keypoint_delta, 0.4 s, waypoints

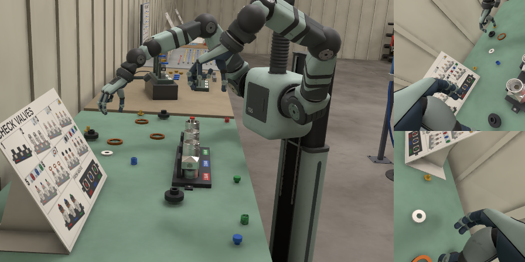R -271 414 1561, 0 100 1, -80 0 -60, 47, tips 13 10 105, 20 69 106, 5 69 105, -8 34 56. L 43 235 1178, 1 100 1, 98 -1 -18, 66, tips 13 0 105, 20 -79 106, 5 -78 106, -8 -34 55. Base. Camera 547, 2 29 96, 100 -5 0

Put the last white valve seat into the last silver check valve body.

R493587414503501488492499506t500500500i500500500m500500501r500500500 L501498498496499499504499497t500500500i500500500m500500500r500500500
